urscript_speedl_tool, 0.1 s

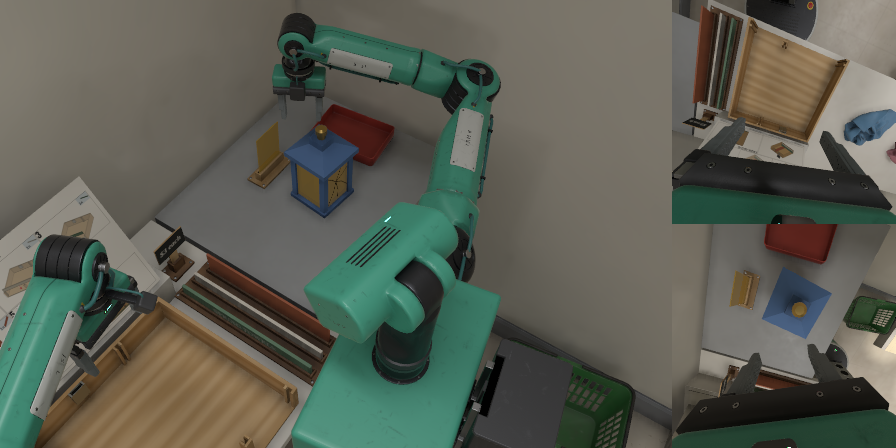R -73 982 1066, 0 100 0, 100 0 -9, 68. L -347 903 464, 0 100 0, -41 0 -91, 110. Base. Camera 1316, 0 79 61, 100 -1 0

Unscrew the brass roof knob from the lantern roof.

speedl(in_tool([0.106, 0.010, 0.055, -0.02, -0.03, 1.94]), a=5) # right
rq_move(107) # right
speedl(in_tool([0.000, 0.000, 0.000, 0.00, 0.00, 0.00]), a=5) # left
rq_move(0) # left
set_base([0.000, 0.000, 0.00])
